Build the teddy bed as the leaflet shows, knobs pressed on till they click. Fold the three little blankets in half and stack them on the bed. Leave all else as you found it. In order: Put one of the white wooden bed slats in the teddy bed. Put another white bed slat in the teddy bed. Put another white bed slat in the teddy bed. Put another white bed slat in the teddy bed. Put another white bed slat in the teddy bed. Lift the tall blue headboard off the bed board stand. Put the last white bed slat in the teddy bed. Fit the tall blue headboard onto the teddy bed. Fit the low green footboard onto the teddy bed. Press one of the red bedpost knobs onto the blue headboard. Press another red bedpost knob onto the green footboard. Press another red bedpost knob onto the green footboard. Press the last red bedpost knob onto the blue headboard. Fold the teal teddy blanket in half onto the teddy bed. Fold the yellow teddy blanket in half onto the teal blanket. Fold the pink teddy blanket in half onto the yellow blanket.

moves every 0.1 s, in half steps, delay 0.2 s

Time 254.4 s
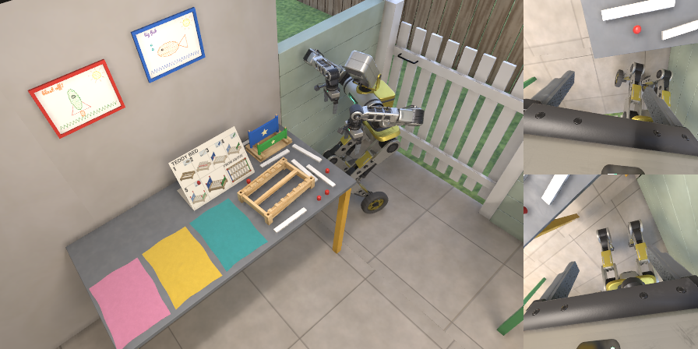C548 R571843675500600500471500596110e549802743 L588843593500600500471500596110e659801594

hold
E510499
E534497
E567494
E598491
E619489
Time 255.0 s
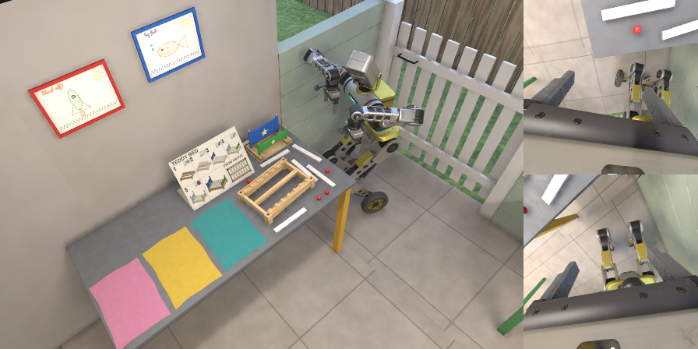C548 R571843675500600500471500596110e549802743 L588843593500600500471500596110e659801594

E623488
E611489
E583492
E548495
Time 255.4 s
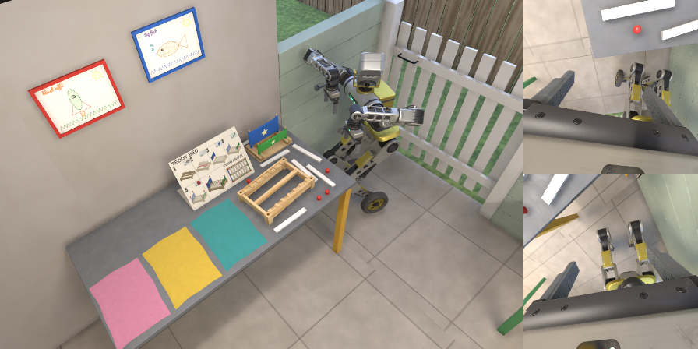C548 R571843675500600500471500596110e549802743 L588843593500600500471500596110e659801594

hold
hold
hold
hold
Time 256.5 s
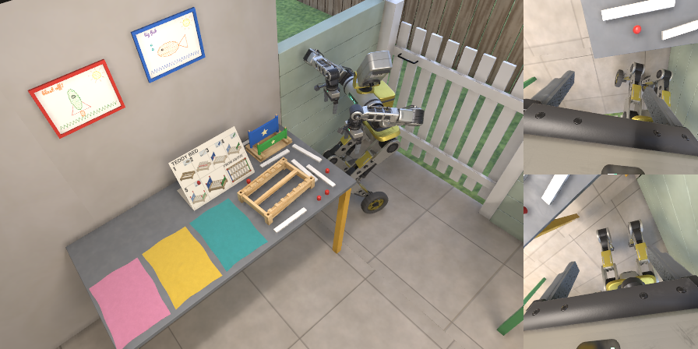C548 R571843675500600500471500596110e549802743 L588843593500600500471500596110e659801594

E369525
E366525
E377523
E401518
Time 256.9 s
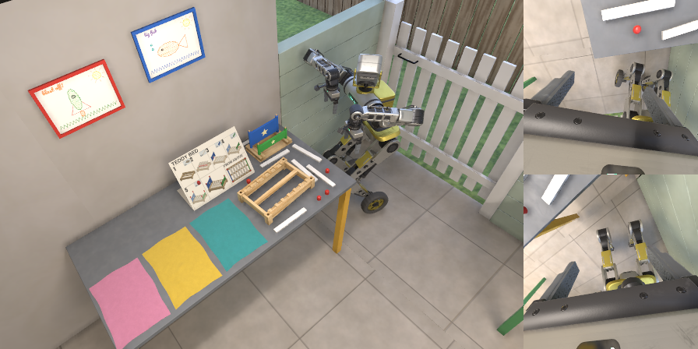C548 R571843675500600500471500596110e549802743 L588843593500600500471500596110e659801594

E436512
hold
hold
hold
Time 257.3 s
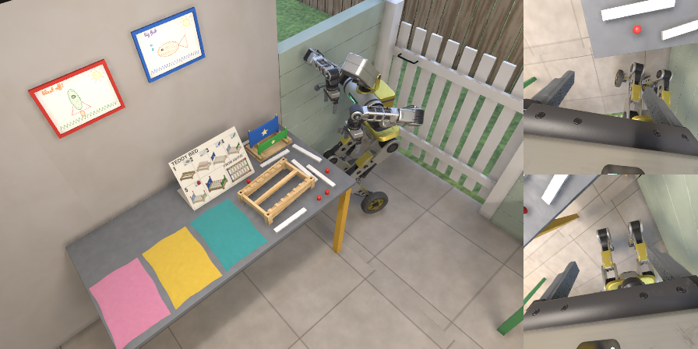C548 R571843675500600500471500596110e549802743 L588843593500600500471500596110e659801594

hold
hold
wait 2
B500500502
B500500506
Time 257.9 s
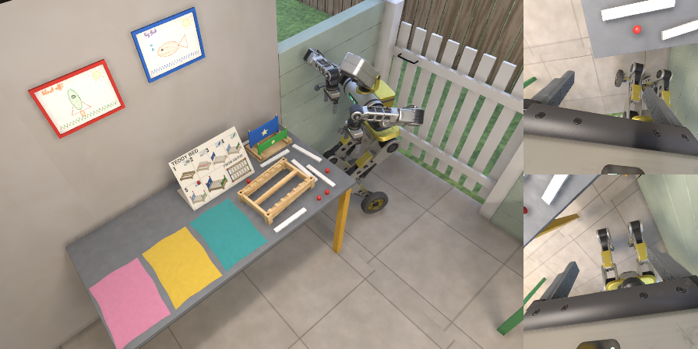C548 R571843675500600500471500596110e549802743 L588843593500600500471500596110e659801594

B500500512
B500500518
B500500524
B500500530
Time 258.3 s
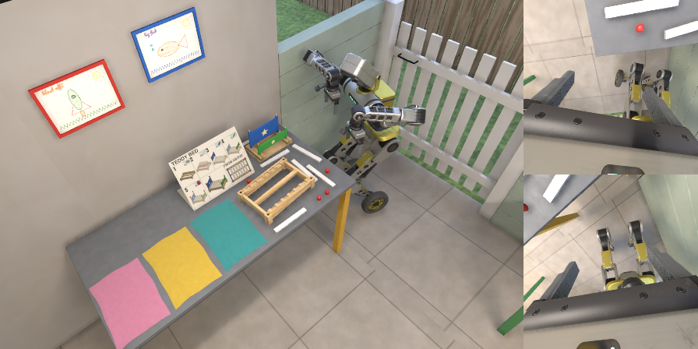C548 R572843674500600500468500595110e549802741 L591843592500600500468500595110e661801595

L501500499 B500500535
B500500540
R501500499 B500500545
B500500550
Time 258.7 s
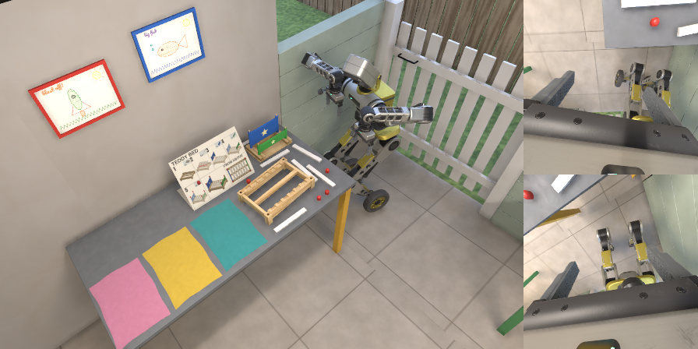C548 R575843668500600500459500591110e546802733 L603843588500600500459500591110e671801598

B500500555
L501500502 B500500559
B500500563
B500500567
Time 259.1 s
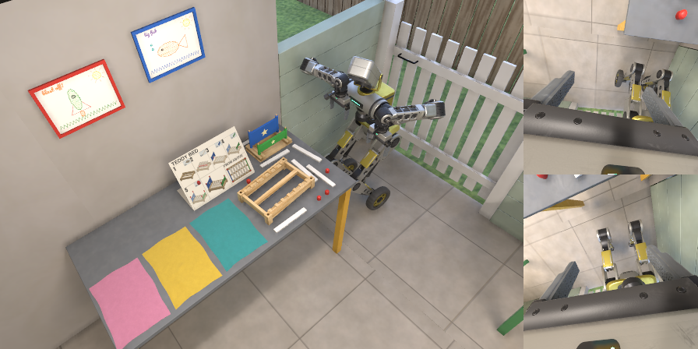C548 R582843659500600500445500583110e543802719 L622843585500600500445500583110e687801605

B500500570
L502500499 B500500573
B500500575
B500500578
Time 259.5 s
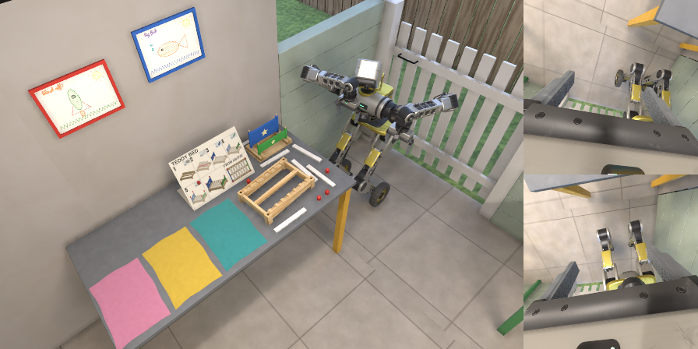C548 R593843649500600500428500570110e542802700 L648843585500600500428500570110e707801618

B500500580
B500500581
B500500582
B500500583
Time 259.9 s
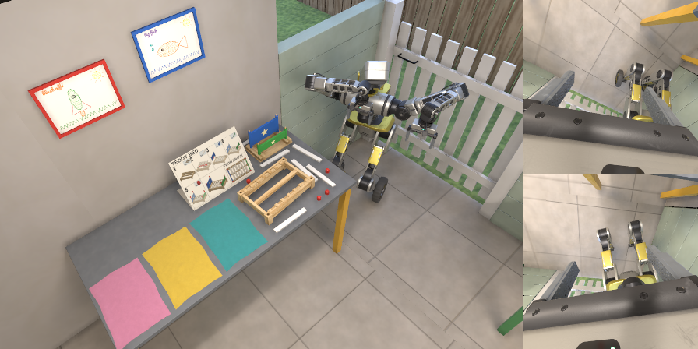C548 R608843640500600500414500550110e545802678 L677843591500600500414500550110e726801638

B500500583
B500500583
B500500583
B500500582
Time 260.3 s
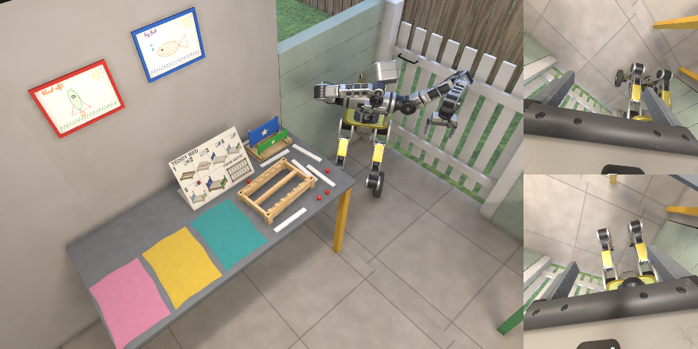C548 R626843636500600500404500526110e555802656 L704843606500600500404500526110e740802663

B500500580
B500500578
B500500576
B500500574
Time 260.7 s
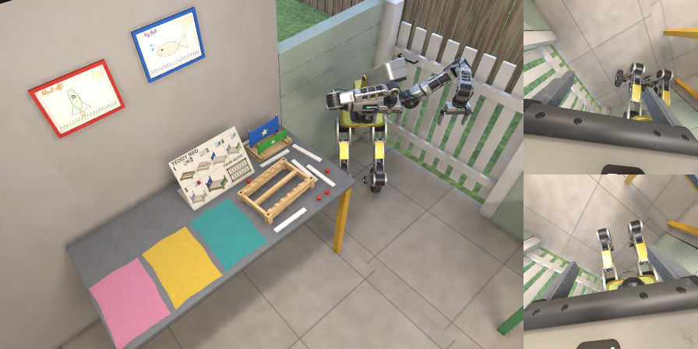C548 R643843636500600500400500501110e570802637 L727843627500600500400500501110e747802691

B500500571
B500500567
B500500563
B500500560
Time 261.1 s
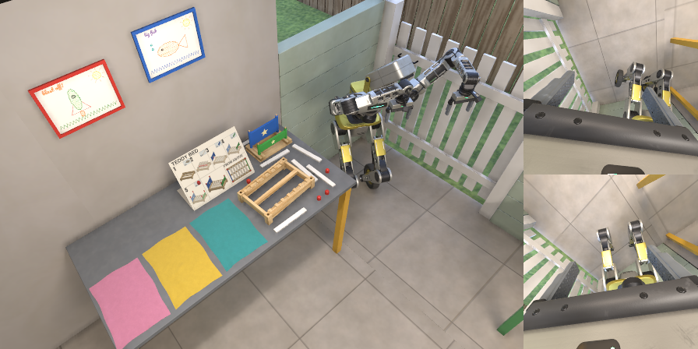C548 R659843639500600500402500479110e587802624 L742843650500600500402500479110e747802718

B500500556
L499500499 B500500551
B500500546
B500500541
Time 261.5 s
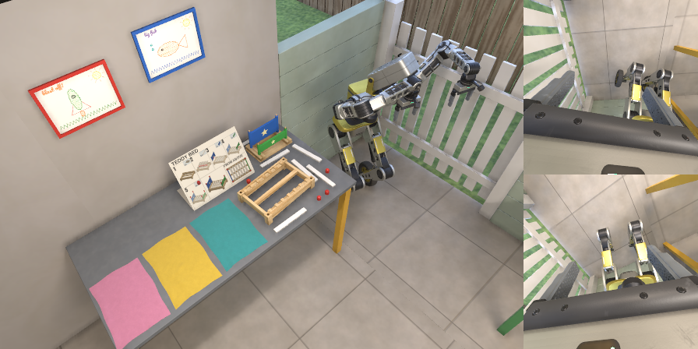C548 R670843645500600500408500461110e603802617 L750843670500600500408500461110e743801738

B500500536
B500500531
B500500526
B500500520
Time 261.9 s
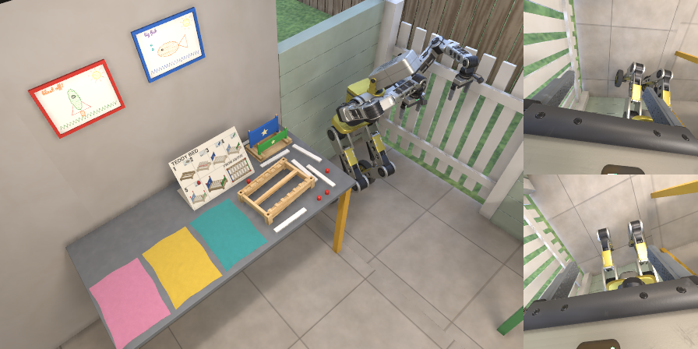C548 R677843650500600500413500450110e615802614 L754843684500600500413500450110e737801752

R499500498 B500500514
L501500497 B500500508
B501500502
B507500500
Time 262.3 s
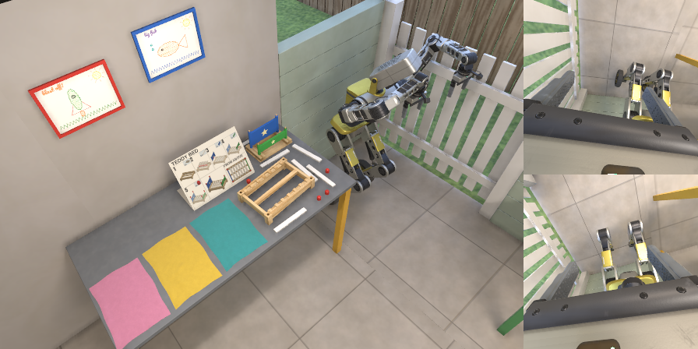C548 R680843652500600500416500445110e621802612 L755843691500600500416500445110e734801759

B517500500
B528500500
B538500499
B547500499
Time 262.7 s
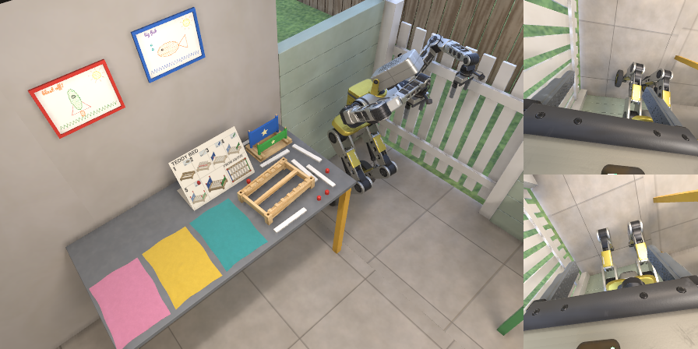C548 R683843648500600500416500445110e623802609 L757843687500600500416500445110e736801756

B554500500
B559500500
B562500500
B564500499
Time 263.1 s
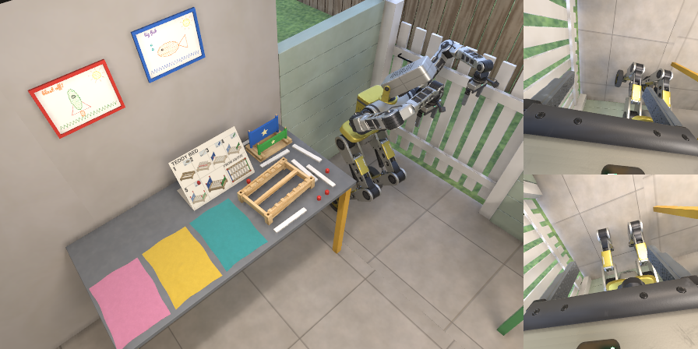C548 R695843629500600500416500445110e634802593 L769843668500600500416500445110e747801739

B565500499
B563500500
B560500500
B554500499
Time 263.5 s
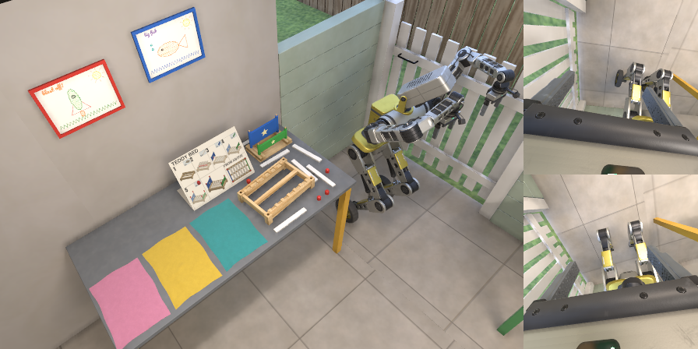C548 R710843605500600500416500446110e649802569 L785843644500600500416500446110e762801715

B548500499
B540500500
B531500500
B521500500
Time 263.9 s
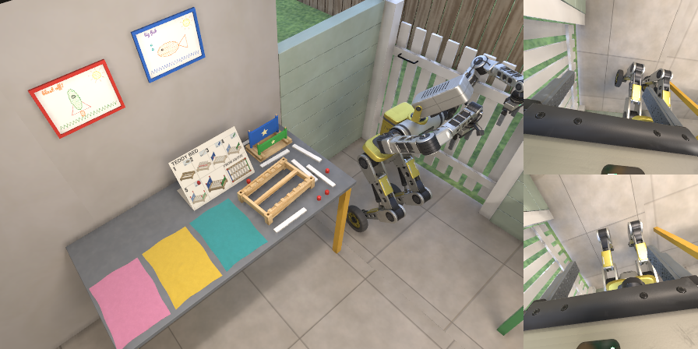C548 R723844585500600500416500446110e663802548 L798843624500600500416500446110e776801694

B510500500
B503500498
B504500493
B510500486
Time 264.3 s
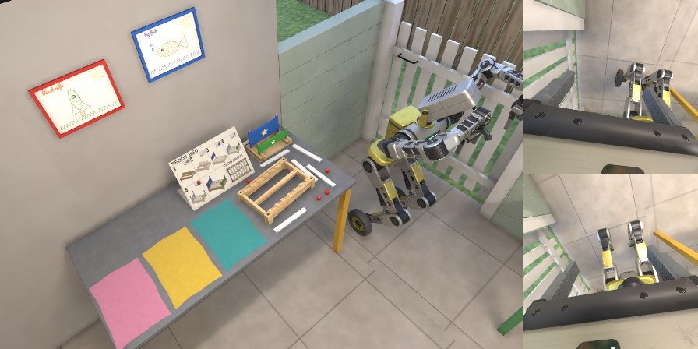C548 R727844579500600500416500446110e668802539 L802843617500600500416500446110e781801685

B516500478
L500500497 B521499471
B525499464
B529499458
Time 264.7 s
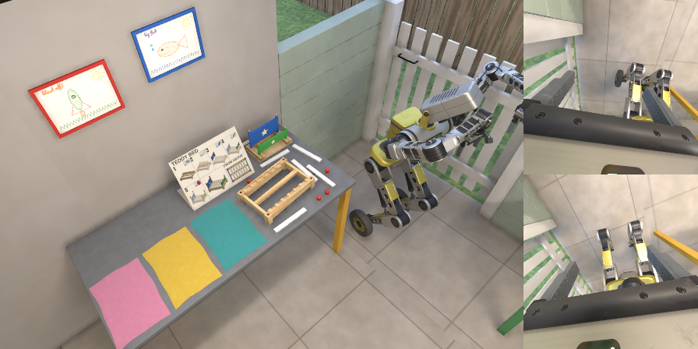C548 R727843572500600500413500450110e666802537 L804843607500600500413500450110e786801678

B533499453
R499500498 B537498447
B540498441
L499500499 B544497436
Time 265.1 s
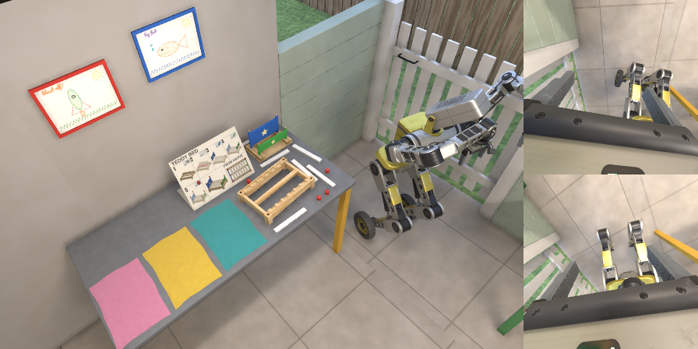C548 R725843555500600500407500463110e661802528 L806843579500600500407500463110e797801653

L499500499 B547497432
B549497429
B551497426
B553496423
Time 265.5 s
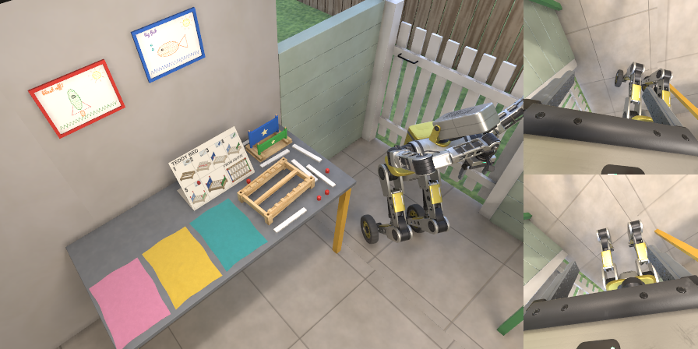C548 R718843530500600500402500482110e650802517 L801843536500600500402500482110e808801613

B555496420
L498500499 B556496419
B556496418
B556495418
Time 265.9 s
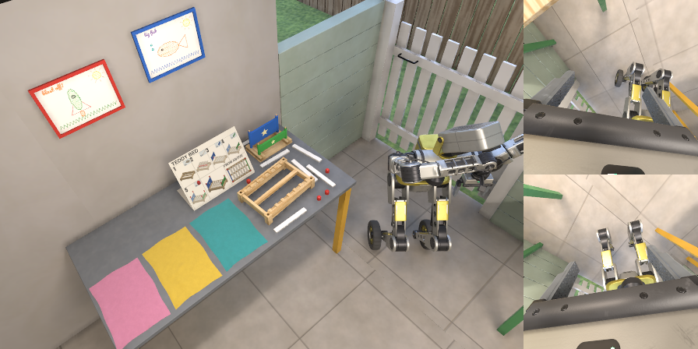C548 R702843502500600500400500506110e634802507 L785843489500600500400500506110e810801562

B556495419
B555496420
L500500500 B553496422
B552496424
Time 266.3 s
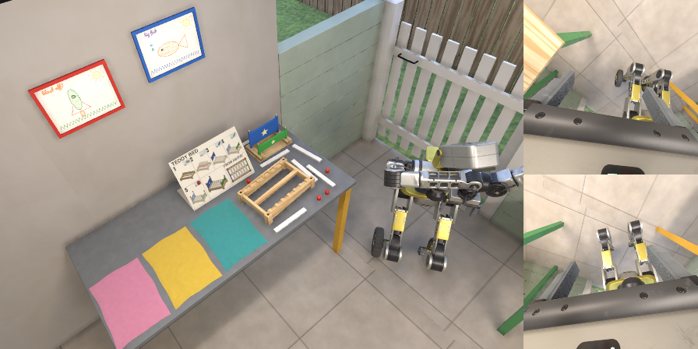C548 R680843479500600500405500531110e614802500 L756843444500600500405500531110e799801509

B550497427
B548497431
B545497435
B542498439
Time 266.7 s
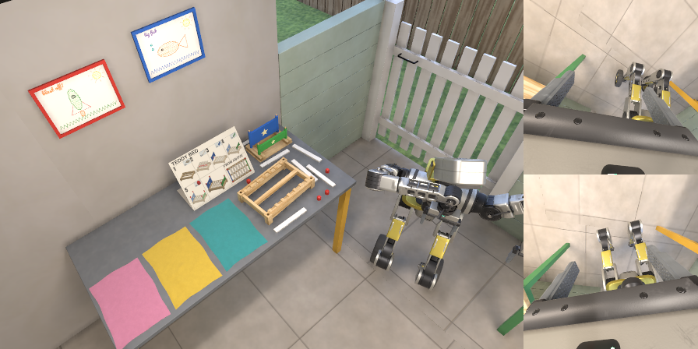C548 R654844463500600500415500553110e596802499 L721843412500600500415500553110e777801464

B538498444
B534498450
B530499456
L503500501 B526500462
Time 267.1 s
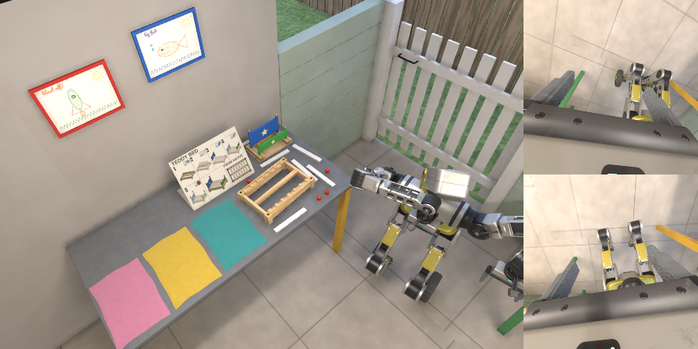C548 R632843454500600500426500567110e580802501 L688843392500600500426500567110e752801432

B522500468
B517499475
B512499482
R502500499 L503498501 B507500490
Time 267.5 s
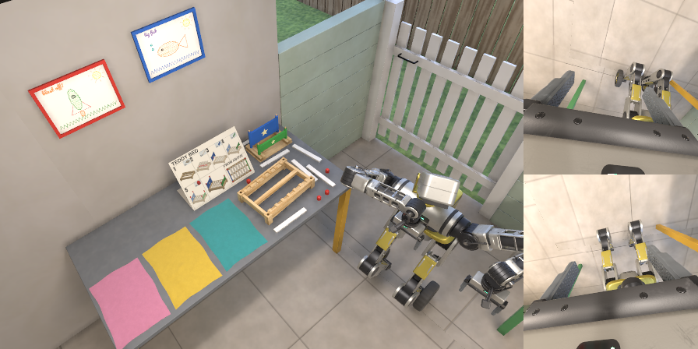C548 R618843451500600500434500575110e571802504 L667843383500600500434500575110e733801415

B504501496
B510500500
B523500500
B538500500
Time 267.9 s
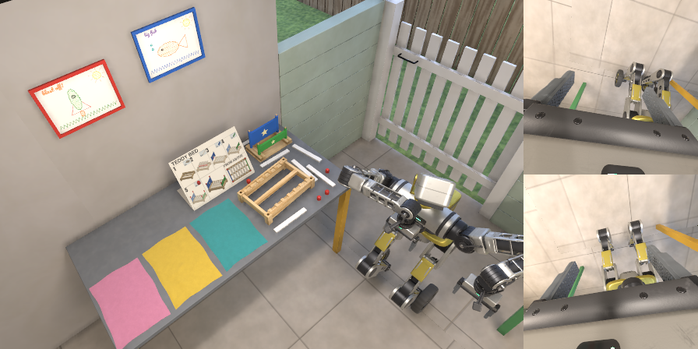C548 R614843451500600500436500577110e568802505 L662843381500600500436500577110e727801410

B549500499
B555500499
B555500499
B550500500
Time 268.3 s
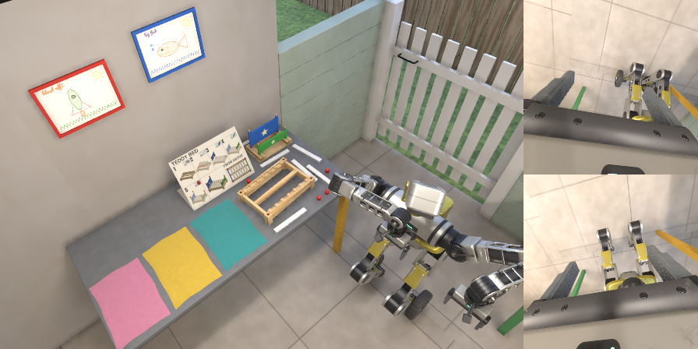C548 R601843439500600500436500577110e557802495 L648843370500600500436500577110e715801400

B541500500
B528500500
B512500499
B502500497
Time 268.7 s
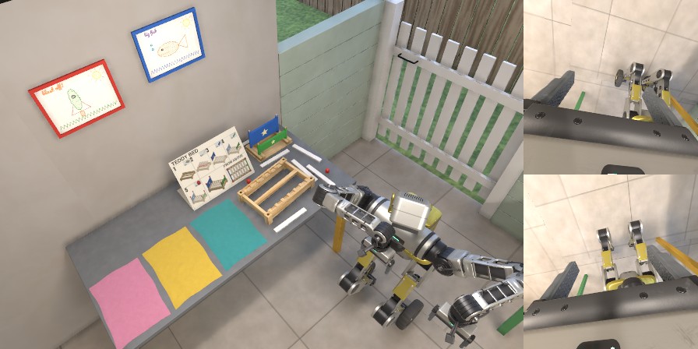C548 R584844426500600500436500577110e540802481 L631843356500600500436500577110e698801386

B500500492
B503500486
B507500479
B510500472
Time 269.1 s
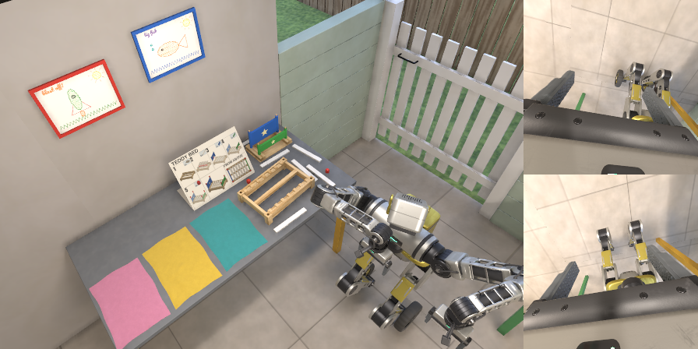C548 R582843426500600500438500578110e537802480 L628843355500600500438500578110e694801383

R498500501 B511500465
L497500499 B513499460
L498500501 B515499454
B516499449
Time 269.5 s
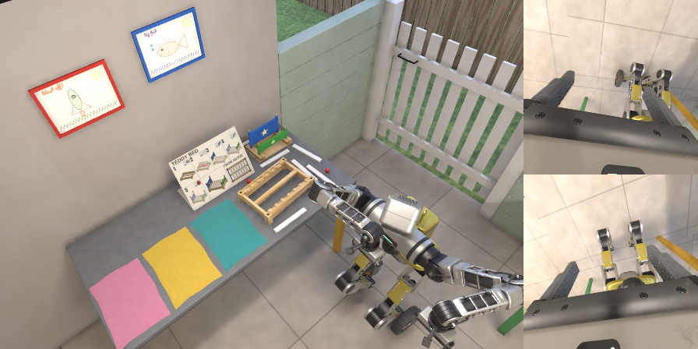C548 R574843428500600500445500584110e535802486 L613843354500600500445500584110e683801376

B517499444
L500500500 B519499439
B520499435
B521499431
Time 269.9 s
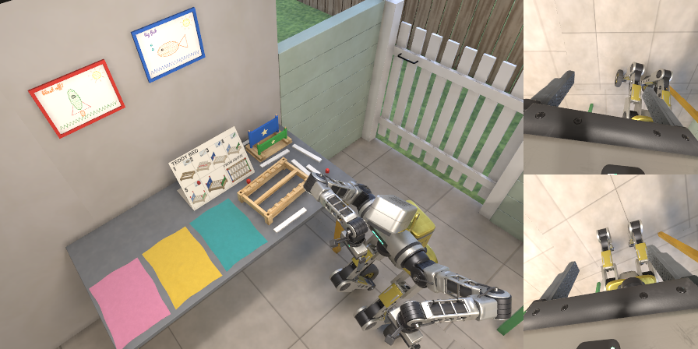C548 R561843434500600500460500592110e532802497 L587843354500600500460500592110e661801365

B522499427
L499500502 B523498424
B524498422
B525498421
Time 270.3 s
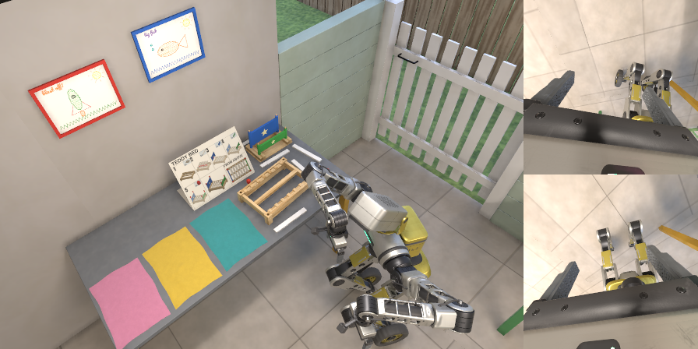C548 R545843445500600500481500598110e530802512 L553843361500600500481500598110e628801355

B525498419
B525498418
R501500503 B525498418
B525498418
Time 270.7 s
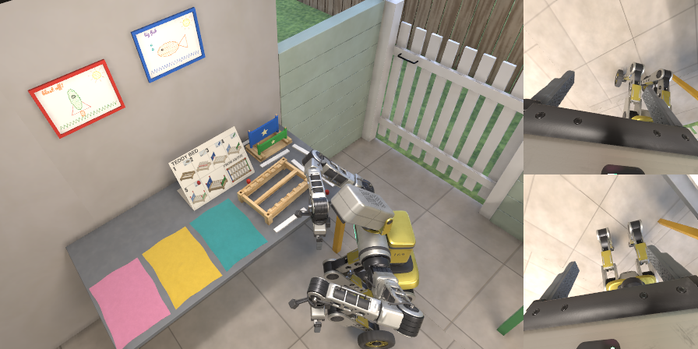C548 R530844461500600500506500600110e533802530 L517843378500600500506500600110e589801354

B525498418
B525498420
B524499422
B523499424
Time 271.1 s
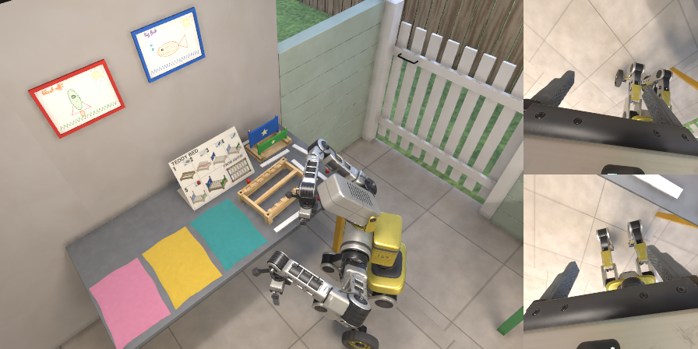C548 R520844481500600500531500595110e540802547 L487843404500600500531500595110e550801363

B522498427
R500500500 B522498431
B520499434
B519499438
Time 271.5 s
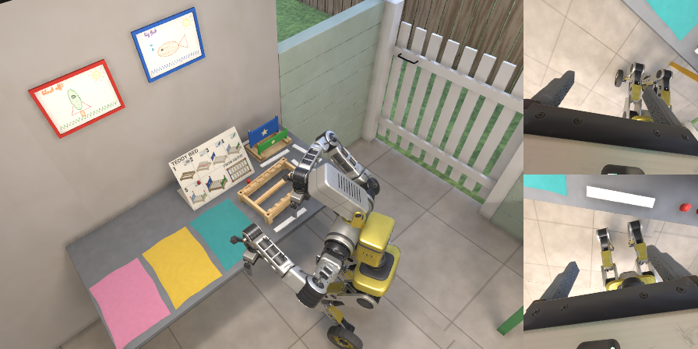C548 R516844501500600500552500585110e551802561 L465843434500600500552500585110e517801379

B517499443
B516499449
L499500498 B514500454
B513500459
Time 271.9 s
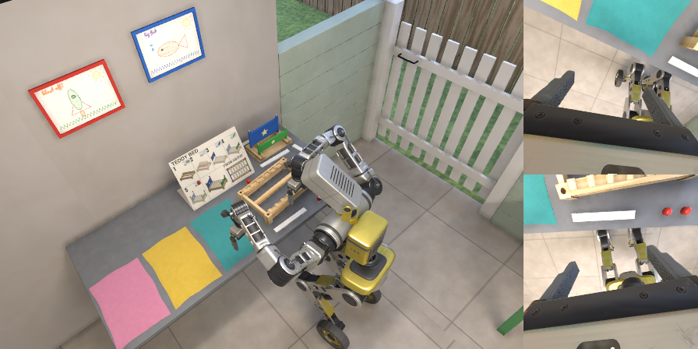C548 R516844518500600500567500574110e561802570 L453843461500600500567500574110e493801398

R499500498 B511500465
B509500471
B507500478
L501500497 B505500484
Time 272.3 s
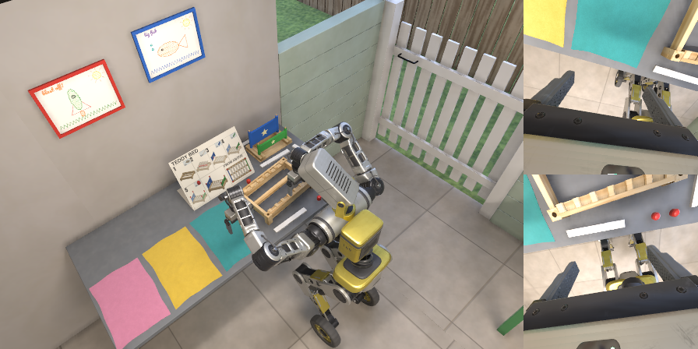C548 R517844528500600500576500565110e569802575 L448843479500600500576500565110e479801413

L501500497 B502500491
hold
hold
hold
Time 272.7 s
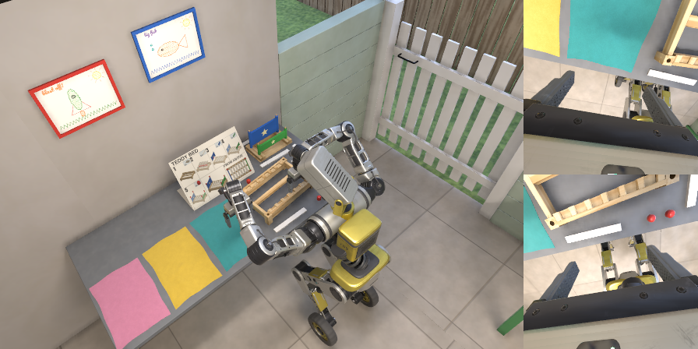C548 R518844531500600500578500562110e573802576 L447843486500600500578500562110e474801420

hold
R506502508500500500460
R513504516500500500460
R520508530500500500460
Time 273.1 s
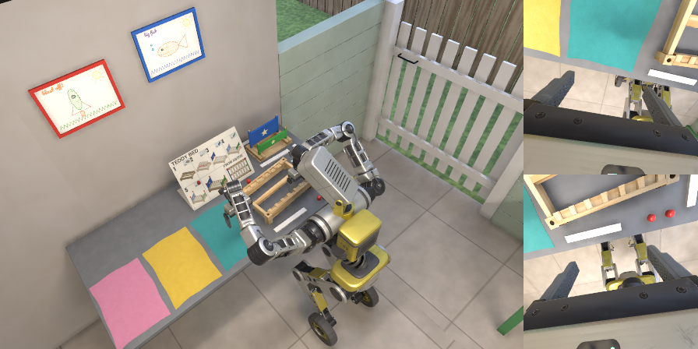C548 R518844531500600500578500562108e573802576 L447843485500600500578500562110e474801419

R529512541500500500464
R537516553
R544518562
R547518568
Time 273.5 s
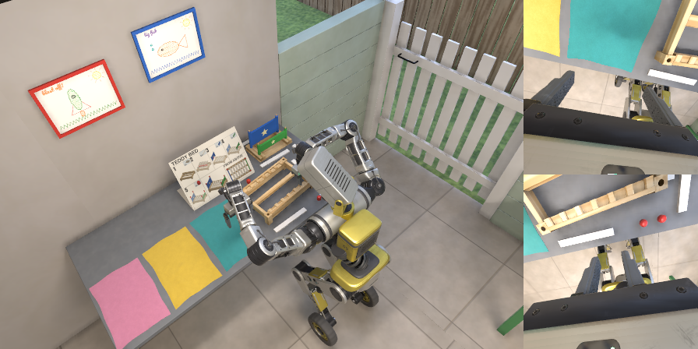C548 R523846539499600500578500562034e578804581 L447843485500600500578500562110e474801419

R549518567
R549518567e570528529
R548518570e569528523
R548518570e568532521
